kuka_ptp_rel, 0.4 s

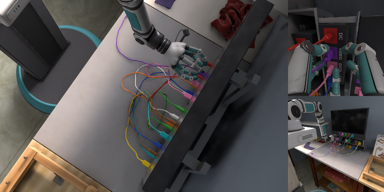R joints -21 77 92 21 -65 51, 744 177 149, 97 2 -26, 17 -82 55, 51, tips 0 -37 147, 31 -10 146, 19 26 147, -19 26 146, -34 -11 147. Torso joints 875. Base. Camera 748 -244 1274, -11 19 -98, 85 53 1

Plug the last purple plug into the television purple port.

PTP_REL {A1 0.20, A2 -12.23, A3 11.48, A4 -0.75, A5 12.52, A6 2.22}
GRIP(50.0)
SET_thumb({thumb_x 0.0, thumb_y 4.2, thumb_z 0.0})
SET_little({little_x 0.6, little_y 0.9, little_z -0.4})
